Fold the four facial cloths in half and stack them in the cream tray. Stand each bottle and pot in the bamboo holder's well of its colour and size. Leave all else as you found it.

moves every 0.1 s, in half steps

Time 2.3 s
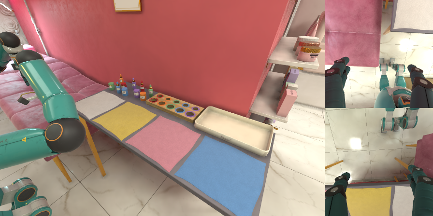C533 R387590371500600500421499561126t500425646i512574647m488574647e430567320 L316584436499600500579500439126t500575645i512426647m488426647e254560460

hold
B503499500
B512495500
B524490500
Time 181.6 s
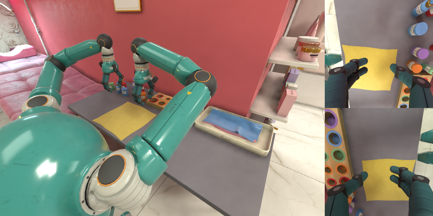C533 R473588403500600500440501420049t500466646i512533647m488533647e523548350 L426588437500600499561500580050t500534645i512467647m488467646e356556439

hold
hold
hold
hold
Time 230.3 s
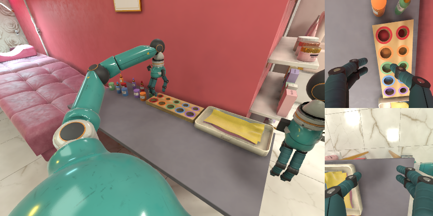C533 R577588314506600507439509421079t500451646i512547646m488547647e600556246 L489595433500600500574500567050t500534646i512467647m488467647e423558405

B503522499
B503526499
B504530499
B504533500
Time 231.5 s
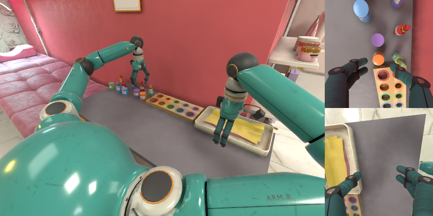C533 R548588343506600507439509422079t500451646i512547646m488547647e570556274 L460595462500600500574500567050t500534646i512467647m488467647e394558434

B503525499
B502521500
B502516500
B502512500
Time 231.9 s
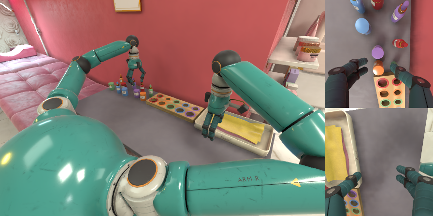C533 R540588350506600507438509422079t500451646i512547646m488547647e563556281 L453595470500600500575500567050t500534646i512467647m488467647e388558441

B501507500
hold
hold
hold
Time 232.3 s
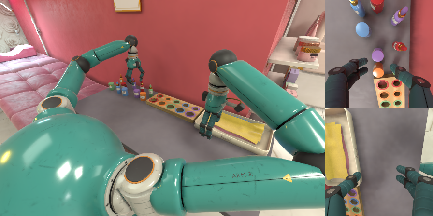C533 R539588352506600507438509422079t500451646i512547646m488547647e562556282 L452595471500600500575500567050t500534646i512467647m488467647e386558442

hold
hold
hold
hold
L500504500
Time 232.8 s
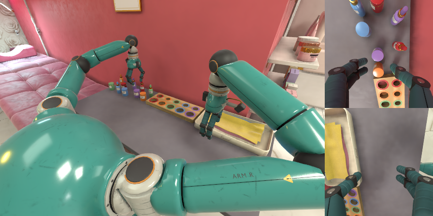C533 R539588351506600507438509422079t500451646i512547646m488547647e562556282 L452595471500600500575500567050t500534646i512467647m488467647e386558442

L497510501
L496514500
L496518500
L497524501
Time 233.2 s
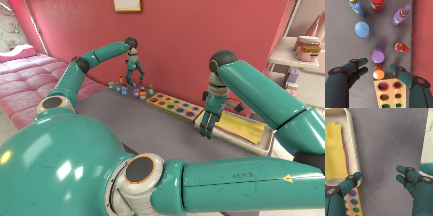C533 R539588351506600507438509422079t500451646i512547646m488547647e562556282 L451597471500600500575500567050t500534646i512467647m488467647e385559443

L497526501
L497526501
L497528501500498500500
L497528501
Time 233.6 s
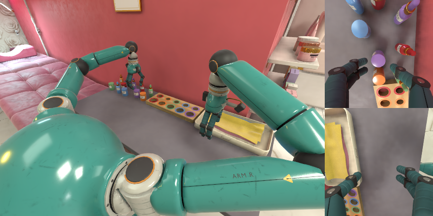C533 R539588351506600507438509422079t500451646i512547646m488547647e562556282 L451603471500600500574500567050t500534646i512467647m488467647e383562443

L497528501
L498528499
L500526500
L500524500
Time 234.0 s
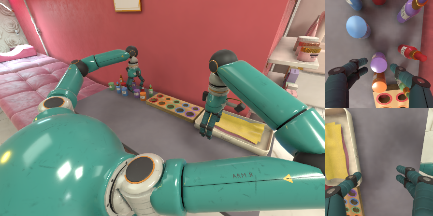C533 R539588351506600507438509422079t500451646i512547646m488547647e562556282 L450609471500600500574500567050t500534646i512467647m488467647e382564443

L500522500
L500516500
L500510500
L500506500
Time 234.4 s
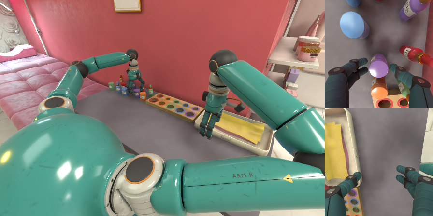C533 R539588351506600507438509422079t500451646i512547646m488547647e562556282 L450613471500600500574500567050t500534646i512467647m488467647e382565443

hold
hold
Lt500495500i500504500m500504500
Li500505500m500505500
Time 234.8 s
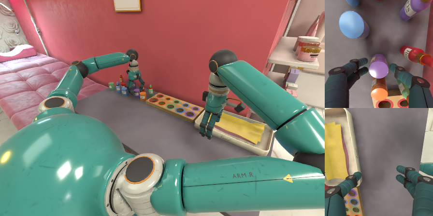C533 R539588351506600507438509422079t500451646i512547646m488547647e562556282 L450613471500600500574500567046t500532646i512468647m488469647e382565443

Lt500495500i500505500m500505500
Lt500494500i500505500m500505500
Lt500494500i500505500m500505500
Lt500497500i500505500m500505500
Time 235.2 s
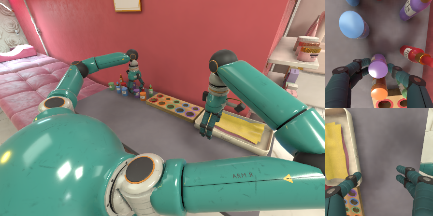C533 R539588351506600507438509422079t500451646i512547646m488547647e562556282 L450613471500600500574500567035t500526646i512473647m488474647e382565443

Lt500501500i500505500m500506500
Lt500496498i500502499m500502499
Lt500491498i500503499m500503499
Lt500487496i500504498m500505498
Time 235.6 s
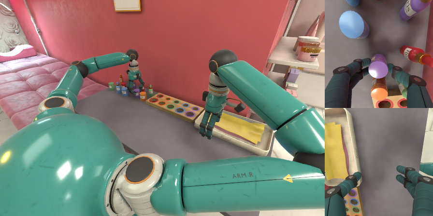C533 R539588351506600507438509422079t500451646i512547646m488547647e562556282 L450613471500600500574500567033t500525645i512475647m488475647e382565443

Lt500489497i500506498m500506498
Li500507498m500508498
Lt500492498
hold
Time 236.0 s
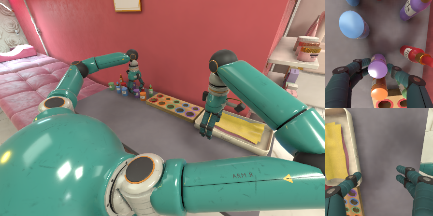C533 R539588351506600507438509422079t500451646i512547646m488547647e562556282 L450613471500600500574500567033t500524645i512474646m488475647e382565443

hold
L500492500
L500484500
L500476500
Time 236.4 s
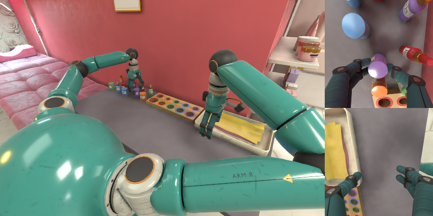C533 R539588351506600507438509422079t500451646i512547646m488547647e562556282 L450612471500600500574500567033t500525645i512475646m488475647e382565443

L500472500
L500466500
L503460499
L506456496
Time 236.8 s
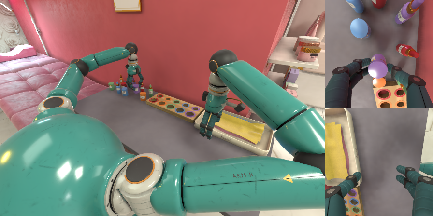C533 R539588351506600507438509422079t500451646i512547646m488547647e562556282 L451603471500600500574500567033t500525645i512475646m488475647e383562443

L510452491
L521452483
L535458476
L548472466e535480496
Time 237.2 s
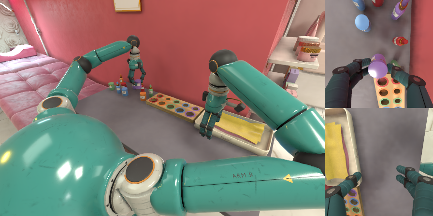C533 R539588351506600507438509422079t500451646i512547646m488547647e562556282 L455595468500600500574500567033t500525645i512475646m488475647e388559443

L555486459
L556494457
L556498457
L558500458
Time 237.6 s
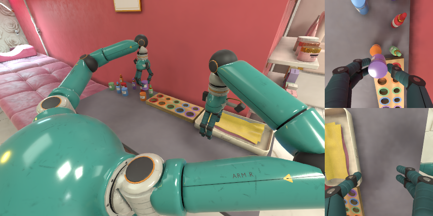C533 R539588351506600507438509422079t500451646i512547646m488547647e562556282 L468593458500600500574500567033t500525645i512475646m488475647e398557442

L559500456
L558502458
L558502458
L559502456
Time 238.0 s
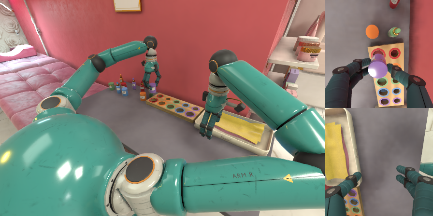C533 R539588351506600507438509422079t500451646i512547646m488547647e562556282 L481593449500600500574501567033t500525645i512475646m488475647e408556441

L559500456
L556502457
L556504457
L557504455
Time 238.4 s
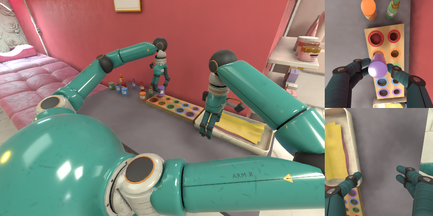C533 R539588351506600507438509422079t500451646i512547646m488547647e562556282 L493594439500600500574501567033t500525645i512475646m488475647e420556437

L559502456
L558502458
L556504457
L556504457
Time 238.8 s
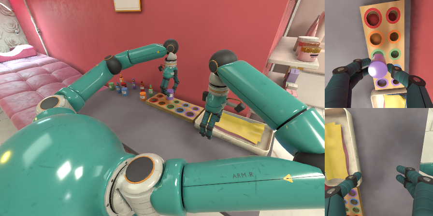C533 R539588351506600507438509422079t500451646i512547646m488547647e562556282 L504594431500600500574501567033t500525645i512475646m488475647e432556431

L556502457
L557502455
L557504455
L556504457
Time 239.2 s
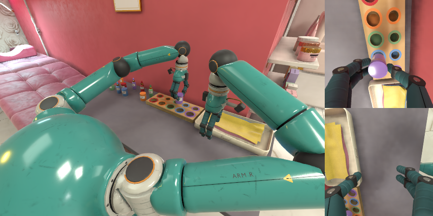C533 R539588351506600507438509422079t500451646i512547646m488547647e562556282 L518595420499600500574501567033t500525645i512475646m488475647e444556423

L552504462
L546508466
L540514469
L533520475
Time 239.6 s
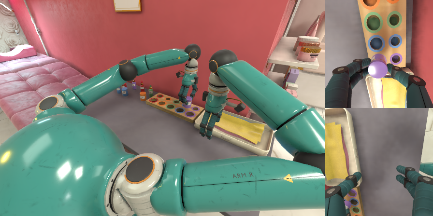C533 R539588351506600507438509422079t500451646i512547646m488547647e562556282 L528598413500600500574501567033t500525645i512475646m488475647e454556413

L524526480
L515528487
L508526492
L503522497
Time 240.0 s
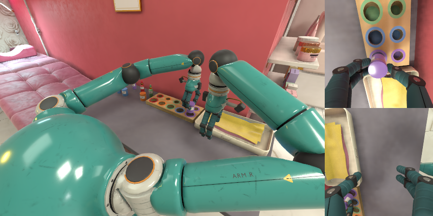C533 R539588351506600507438509422079t500451646i512547646m488547647e562556282 L530603410500600500574500567033t500525645i512475646m488475647e457559410

L500518500
hold
L500502500
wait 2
L500502500
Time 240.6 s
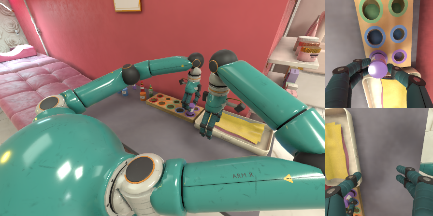C533 R539588351506600507438509422079t500451646i512547646m488547647e562556282 L530605410500600500574500567033t500525645i512475646m488475647e457561411

L500504500
L501506498
L501506498
L501506498
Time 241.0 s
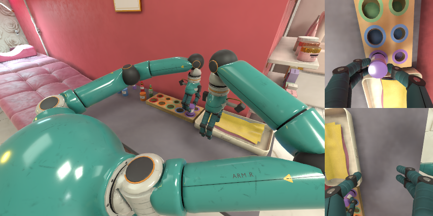C533 R539588351506600507438509422079t500451646i512547646m488547647e562556282 L531606410500600500574500567033t500525645i512475646m488475647e457561411

L500504500
hold
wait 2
L499500502
hold
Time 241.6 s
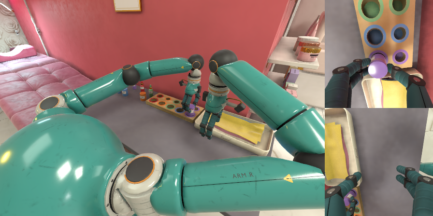C533 R539588351506600507438509422079t500451646i512547646m488547647e562556282 L531607410500600500574500567033t500525645i512475646m488475647e457561411

L498502499
L498504499
L500506500
L500508500
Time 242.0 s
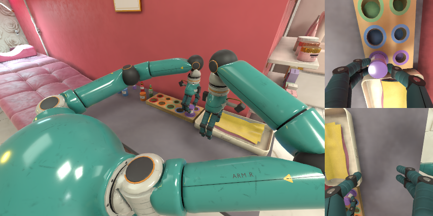C533 R539588351506600507438509422079t500451646i512547646m488547647e562556282 L530608410500600500574500567033t500525645i512475646m488475647e457562412

L500508500
L500508500
L500508500
L500510500
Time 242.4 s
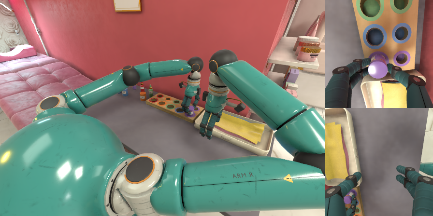C533 R539588351506600507438509422079t500451646i512547646m488547647e562556282 L530610410500600500574500567033t500525645i512475646m488475647e457563412

L500510500
L500508500
L500506500
L500504500
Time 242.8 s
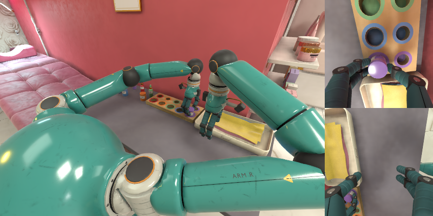C533 R539588351506600507438509422079t500451646i512547646m488547647e562556282 L530612410500600500574500567033t500525645i512475646m488475647e456564413

L500502500
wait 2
Lt500496499i500503499m500504499
Lt500499500i500500501m500500501
Lt500501500i500498500m500498500
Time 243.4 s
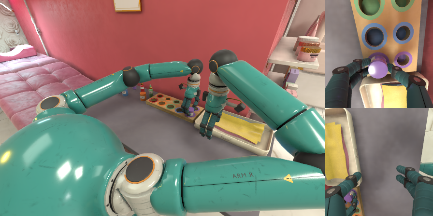C533 R539588351506600507438509422079t500451646i512547646m488547647e562556282 L530612410500600500574500567033t500525646i512474646m488475647e456564413

Lt500503500i500497500m500497500
Lt500504500i500496500m500496500
Lt500507500i500494500m500493500
Li500496500
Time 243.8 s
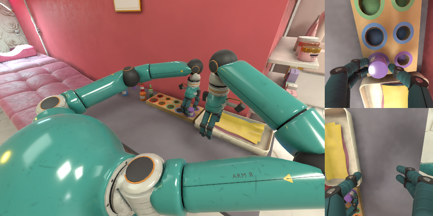C533 R539588351506600507438509422079t500451646i512547646m488547647e562556282 L530612410500600500574500567043t500530646i512470647m488471647e456564413

Li500497500
hold
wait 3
L500492500
L500484500
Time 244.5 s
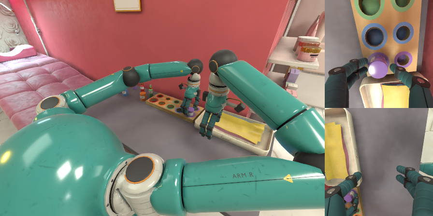C533 R539588351506600507438509422079t500451646i512547646m488547647e562556282 L530611410500600500574500567049t500534646i512467647m488467647e456564412

L500476500
L500470500
L497464503
L491460505
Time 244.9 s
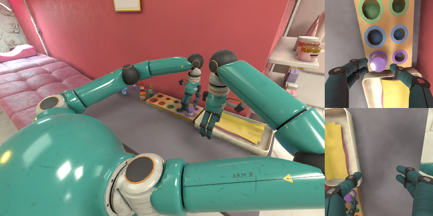C533 R539588351506600507438509422079t500451646i512547646m488547647e562556282 L530605410500600500574500567049t500534646i512467647m488467647e457560411

L478464514
L465468524
L453482532
L444494537
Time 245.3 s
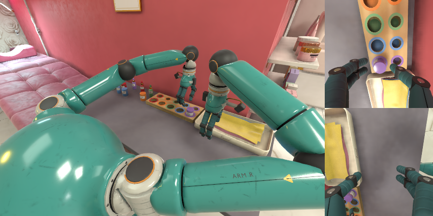C533 R539588351506600507438509422079t500451646i512547646m488547647e562556282 L523599415500600500574500567049t500534646i512467647m488467647e450557417

L438500541e438494556
L435498543
L432500544500498500500
L431500546
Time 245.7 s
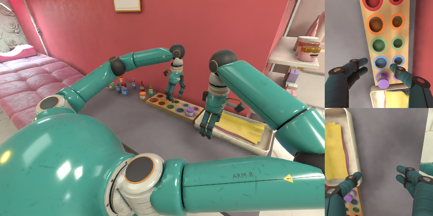C533 R539588351506600507438509422079t500451646i512547646m488547647e562556282 L509598424500600500574500568049t500534646i512467647m488467647e436556429

L431500546499498502500
L434500545499496502500
L434500545
L432500544
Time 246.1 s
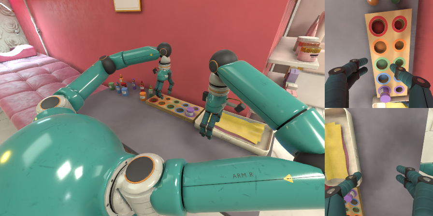C533 R539588351506600507438509422079t500451646i512547646m488547647e562556282 L497598433500600500572500569049t500534646i512467647m488467647e422557437

L432500544499498502500
L432500544500496500500
L432500544500496500500
L432500544
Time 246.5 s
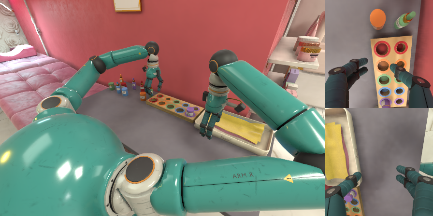C533 R539588351506600507438509422079t500451646i512547646m488547647e562556282 L480599444500600500571500571049t500534646i512467647m488467647e407558441

L434498545499498502500
L434500545499496502500
L432500544
L432500544500498500500
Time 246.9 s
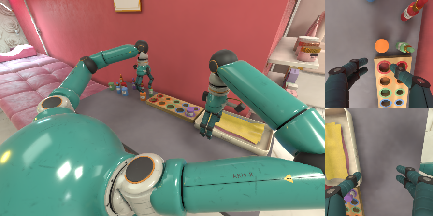C533 R539588351506600507438509422079t500451646i512547646m488547647e562556282 L468598452500600500569500572049t500534646i512467647m488467647e394559443

L432500544500498500500e440500497
L432500544500498500500e443496495
L432500544500498500500
L432500544
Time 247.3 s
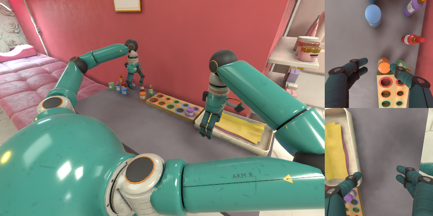C533 R539588351506600507438509422079t500451646i512547646m488547647e562556282 L453598462500600500568500573049t500534646i512467647m488467647e382559442

L434500545
L434500545
L436502542
L442506538
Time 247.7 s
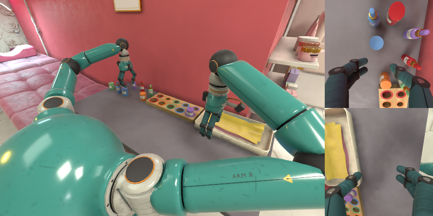C533 R539588351506600507438509422079t500451646i512547646m488547647e562556282 L437599473501600499568500573049t500534646i512467647m488467647e372560440

L451518531
L463532523
L478540514
L490542507
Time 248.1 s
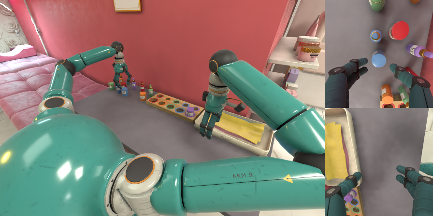C533 R539588351506600507438509422079t500451646i512547646m488547647e562556282 L429604478501600499568500573049t500534646i512467647m488467647e367562439

L499538502
L499532502
L500526500
L500520500
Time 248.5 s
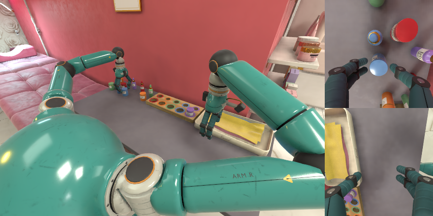C533 R539588351506600507438509422079t500451646i512547646m488547647e562556282 L429612478500600499568500573049t500534646i512467647m488467647e366564439

L500512500
hold
hold
Lt500496500i500504500m500505500
